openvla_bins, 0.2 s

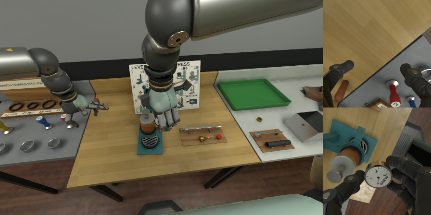R -2 42 432, 0 67 74, 52 63 -58, 39, tips 0 -28 145, 23 23 146, 0 30 147, -23 22 146. L -363 56 616, -1 65 76, -69 55 -48, 74, tips 0 47 145, 23 -102 129, 0 -45 146, -23 -101 131. Base. Camera 642, 0 -67 -74

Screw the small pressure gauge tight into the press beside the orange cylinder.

131 129 140 128 128 128 49 128 128 128 128 128 128 128 128 128 128 128 128 128 128 128 128 128 128 151 128 128 128 128 128 128 128 128 128 128 128 128 128 128 128
